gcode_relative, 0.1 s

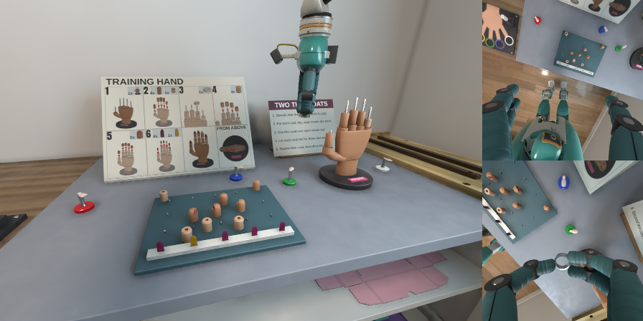R 527 -382 188, 0 1 -100, 71 -70 0, 15, tips 0 -18 130, 12 14 130, -12 14 131. L 435 -66 405, 0 0 -100, 0 -100 0, 126, tips 0 75 145, 12 -74 147, -12 -74 147. Base. Head -28 22. Camera 189 -44 263, 82 -44 -38, -47 -88 0

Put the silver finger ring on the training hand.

T1 G91 G1 X-4.2 Y-26.0 Z13.8 A-0.2 B0.4 C4.9 S0.2
